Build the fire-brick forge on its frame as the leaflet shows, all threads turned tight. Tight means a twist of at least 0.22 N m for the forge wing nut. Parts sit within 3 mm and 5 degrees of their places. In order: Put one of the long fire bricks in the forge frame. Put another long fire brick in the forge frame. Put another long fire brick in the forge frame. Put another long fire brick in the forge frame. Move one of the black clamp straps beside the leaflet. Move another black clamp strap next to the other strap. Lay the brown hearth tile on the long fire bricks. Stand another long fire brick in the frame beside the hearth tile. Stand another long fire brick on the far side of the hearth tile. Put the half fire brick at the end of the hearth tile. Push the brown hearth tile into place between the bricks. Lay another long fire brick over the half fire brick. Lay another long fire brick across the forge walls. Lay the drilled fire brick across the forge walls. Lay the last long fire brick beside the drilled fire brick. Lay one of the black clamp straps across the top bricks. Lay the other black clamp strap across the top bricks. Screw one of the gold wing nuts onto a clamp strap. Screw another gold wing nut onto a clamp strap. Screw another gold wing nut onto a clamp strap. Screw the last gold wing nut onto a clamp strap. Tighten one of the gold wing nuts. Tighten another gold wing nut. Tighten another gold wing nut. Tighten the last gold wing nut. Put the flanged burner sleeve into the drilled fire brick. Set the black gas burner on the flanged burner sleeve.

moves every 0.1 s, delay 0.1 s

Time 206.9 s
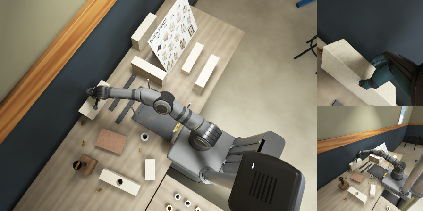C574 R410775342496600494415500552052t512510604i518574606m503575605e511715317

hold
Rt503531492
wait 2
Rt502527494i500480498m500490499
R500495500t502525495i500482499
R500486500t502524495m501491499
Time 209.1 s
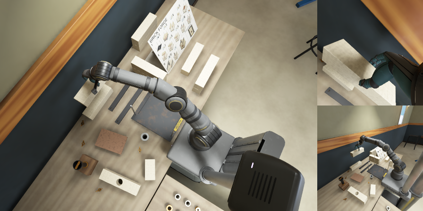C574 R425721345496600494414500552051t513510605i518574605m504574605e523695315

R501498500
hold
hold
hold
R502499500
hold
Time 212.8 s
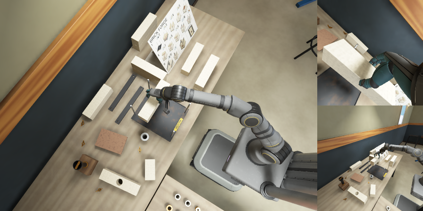C574 R499742329496600494415500552051t513510605i518574605m504574605e600700299

R486563508
R486562509
R486561509
R486557509
R487549507
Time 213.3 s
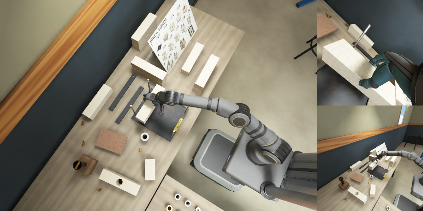C574 R493768332496600494415500552051t513510605i518574605m504574605e593713301

R489538507
R493523505
hold
R500502501
hold
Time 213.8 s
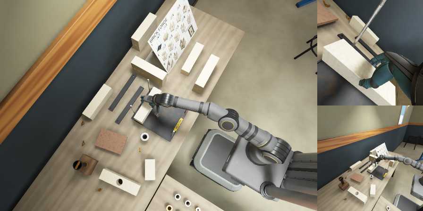C574 R489783335496600494415500552051t513510605i518574605m504574605e588727298

hold
hold
R501502501
R501506502499499500500
R501509502
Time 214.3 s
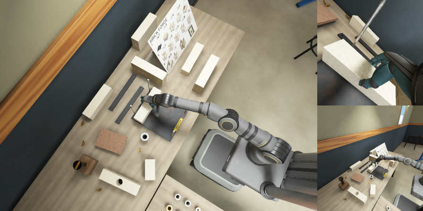C574 R489784335496600494415500552051t513510605i518574605m504574605e588727298

R501507501
R501504500
hold
hold
R501498500t503527494i499482498
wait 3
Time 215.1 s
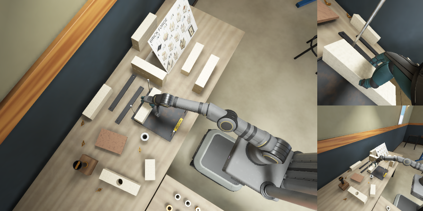C574 R489787335496600493414501551051t513510605i517574605m504574605e587730298

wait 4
Rt502525495i500483499
R501499500t501512499i500492500m500496500
Rt499500500i500501500m500501500
Rt500499500
Rt500499500i500501500m500502500
Rt500498500i500502500m500502500
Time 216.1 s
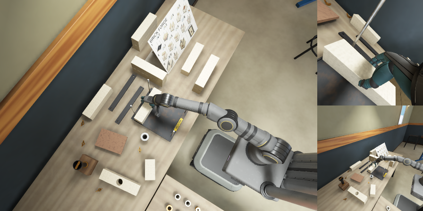C574 R489786335496600493414500551055t513508605i518576605m504576605e587729298

Rt500497500i500503500m500503500
Rt500489500i500509500m500508500
Rt500486500i500512499m500513500
Rt500485498i500512497m500514498
Ri500505498m500508498
Ri499500500m500501500
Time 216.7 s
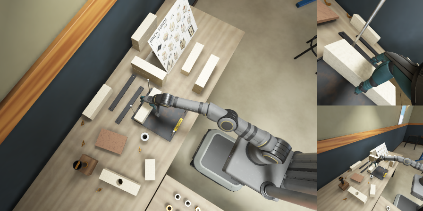C574 R489786335496600493414500551081t513492604i518590604m503591605e587729299

Ri500500501m500498501
hold
hold
hold
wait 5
R500491501
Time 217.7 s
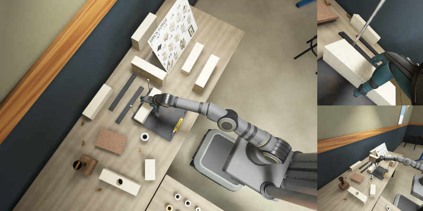C574 R489786335496600493414501551081t513489603i518589604m503590605e587729299

R500477501
R511468507
R528467517501500500500
R546473527
R558480532502500499500
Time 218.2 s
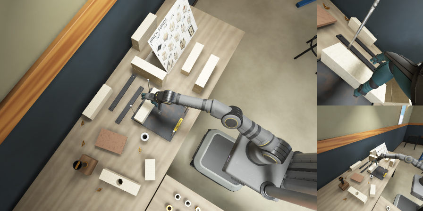C574 R493778338496600494414500551081t513489603i518589604m503590605e590722301

R563484534502500498500
R564487534502500498500
R564488535502500498500
R564489535502500498500
R563489535502499498500e548480513
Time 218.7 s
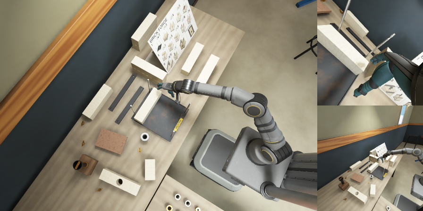C574 R518772351497600497414500551081t513489603i518589604m503590605e609703310

R564490535502499498500e548484512
R563490535502499498500e547488510
R563491535502500498500e546490508
R563491535502500498500
R563491535502500498500
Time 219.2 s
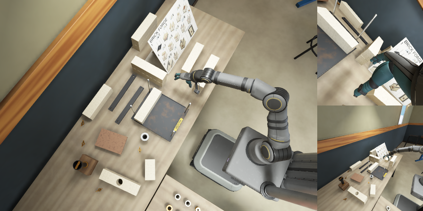C574 R543768365500600500414500551081t513489603i518589604m503590605e628696314

R563492536
R563492535502500499500
R563494536502500499500
R562496535502500498500
R552504529502499499500
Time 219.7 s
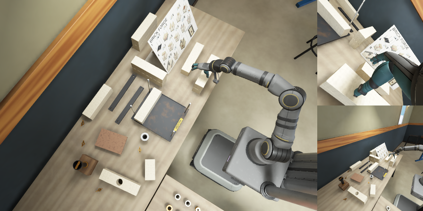C574 R569765379501600503414500551081t513489603i518589604m503590605e645695315

R535516519
R519520510501500499500
R507516504
hold
R500503500500500500500
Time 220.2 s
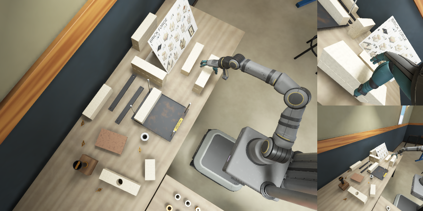C574 R580769385503600504413500550081t513489603i518589604m503590605e653698317

hold
hold
R499506500t499509501m500497500
R499511500t499514501i500495501m500491500
R499515500t500516501i500491501m500488500
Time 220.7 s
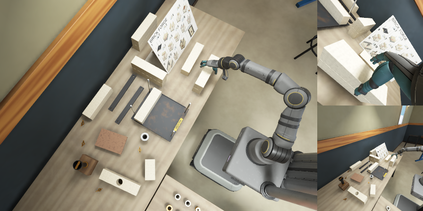C574 R581770385503600504414500550081t513491603i518589604m503589605e653699317

R499514500t500514500i500491501m500488500
Rt500506500i500489500m500488500
Rt500505500i500487500m500489500
Rt500501500i500499500m499500500
R500501500t501514500i500497501m500498500
